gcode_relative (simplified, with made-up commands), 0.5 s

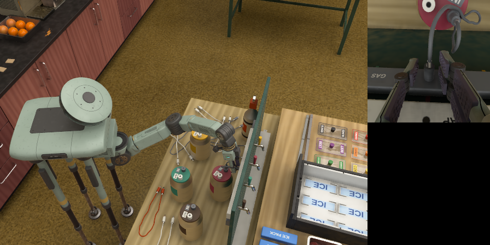R 833 -194 321, 22 -13 -97, 35 93 -4, 34. Base. Camera 595 -1219 1822, 0 67 -75, 100 -4 -4

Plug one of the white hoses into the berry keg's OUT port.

G91 G1 X-9.2 Y4.6 Z25.0
